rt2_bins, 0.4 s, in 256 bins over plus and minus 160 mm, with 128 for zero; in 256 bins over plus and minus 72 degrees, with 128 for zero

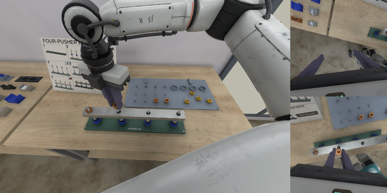R 396 -1 163, 0 0 -100, -67 -74 0, 25. L 391 443 257, 0 0 -100, 0 -100 0, 128. Base. Head -20 50. Camera 142 -26 479, 61 -22 -77, -34 -94 0

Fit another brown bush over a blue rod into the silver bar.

0 128 128 114 128 128 128 255 128 128 128 128 128 128 0 128 128 128 128 128
